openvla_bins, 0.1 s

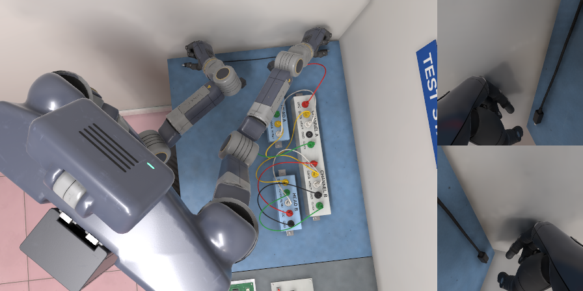R 360 -335 1177, 76 9 64, 3 -99 11, 12, tips 15 28 124, 15 66 126, 6 44 74, -10 40 66, -21 39 59. L -96 -292 1171, -69 2 72, -9 99 -11, 12, tips 15 -28 124, 15 -66 125, 7 -43 74, -10 -40 66, -22 -39 59. Base. Camera 2012, 0 -11 -99

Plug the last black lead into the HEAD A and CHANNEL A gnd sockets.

128 128 128 128 128 128 33 128 128 128 128 128 128 128 128 128 128 128 128 128 128 128 128 128 128 128 128 128 29 128 128 128 128 128 128 128 128 128 128 128 128 128 128 128 128 128 128
